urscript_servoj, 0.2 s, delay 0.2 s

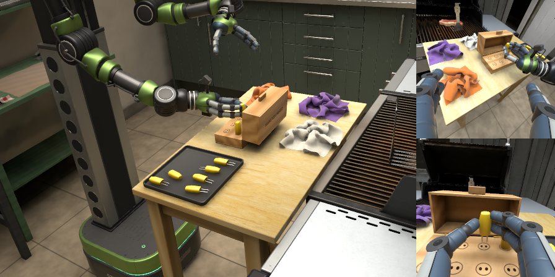R joints -6 8 60 109 -35 -34, 698 -109 92, 100 -1 -3, 0 -99 16, 15, tips 0 -17 146, 12 15 146, -12 14 147. L joints 16 -2 101 73 -100 32, 547 141 177, 67 -55 -50, -58 -81 12, 126, tips 0 75 145, 12 -74 147, -12 -74 147. Torso joints 842. Base. Camera 1309 -1099 687, -52 69 -51, 83 54 -11
servoj([-0.1108, 0.1414, 1.0521, 1.9077, -0.6087, -0.5885]) # right
rq_move(225) # right
set_thumb([0.000, -0.017, 0.146]) # right
set_index([0.012, 0.015, 0.146]) # right
set_middle([-0.012, 0.014, 0.147]) # right
servoj([0.2750, -0.0300, 1.7650, 1.2777, -1.7432, 0.5650]) # left
rq_move(0) # left
set_thumb([0.000, 0.075, 0.145]) # left
set_index([0.012, -0.074, 0.147]) # left
set_middle([-0.012, -0.074, 0.147]) # left
set_torso([0.842])
set_base([0.000, 0.000, 0.0000])

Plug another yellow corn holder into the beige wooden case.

servoj([-0.1390, 0.1532, 1.0368, 1.9874, -0.5465, -0.5906]) # right
rq_move(255) # right
set_thumb([0.000, -0.009, 0.142]) # right
set_index([0.012, 0.009, 0.144]) # right
set_middle([-0.012, 0.004, 0.143]) # right
set_base([0.000, 0.000, 0.0004])
